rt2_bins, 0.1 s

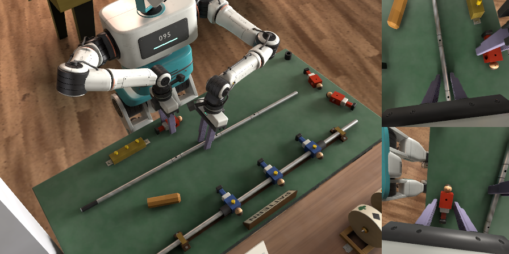R 295 -109 14, 0 0 -100, 100 -1 0, 53. L 445 -44 15, -1 -25 -97, -100 3 0, 31. Base. Camera 1186 -495 1172, -56 30 -77, 55 84 -7

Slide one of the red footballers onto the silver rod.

0 128 128 128 128 128 128 250 128 128 128 128 128 128 255 128 128 128
